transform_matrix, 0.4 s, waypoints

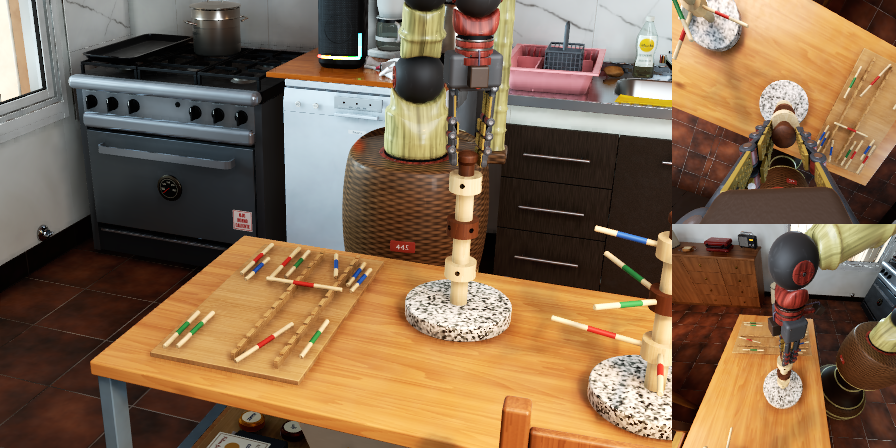R 612 173 328, 0 0 -100, 34 -94 0, 35. Base. Camera 2093 287 795, -90 -21 -38, -23 97 0
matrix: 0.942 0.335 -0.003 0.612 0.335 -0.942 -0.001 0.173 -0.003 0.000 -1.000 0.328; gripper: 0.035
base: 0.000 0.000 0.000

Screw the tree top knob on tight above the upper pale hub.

matrix: 0.864 -0.503 -0.002 0.613 -0.503 -0.864 -0.001 0.174 -0.001 0.002 -1.000 0.328; gripper: 0.001
